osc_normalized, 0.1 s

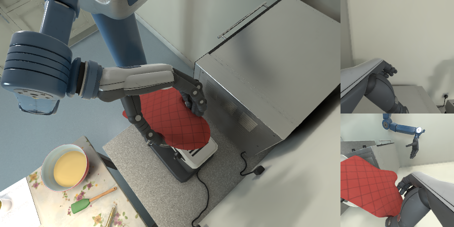R 763 -480 1531, 66 -6 -75, 14 99 4, 93, tips 21 8 176, 30 124 178, 6 120 178, -17 116 173, -39 118 155. L 826 137 1546, 18 -71 -68, -97 0 -26, 136, tips 21 15 175, 30 -148 177, 6 -149 178, -18 -150 173, -40 -147 146. Camera 870 -598 1950, -28 28 -92, 78 62 -5

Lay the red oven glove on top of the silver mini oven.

[0.043, 0.158, 0.027, 0.003, 0.009, -0.013, -0.15, 0.000, 0.000, 0.000, 0.000, 0.000, 0.000, 0.000, 0.000, 0.000, 0.000, 0.000, 0.000, 0.000, 0.000, 0.000, -0.003, -0.002, 0.001, 0.000, 0.000, 0.000, -1.00, 0.000, 0.000, 0.000, 0.000, 0.000, 0.000, 0.000, 0.000, 0.000, 0.000, 0.000, 0.000, 0.000, 0.000, 0.000]
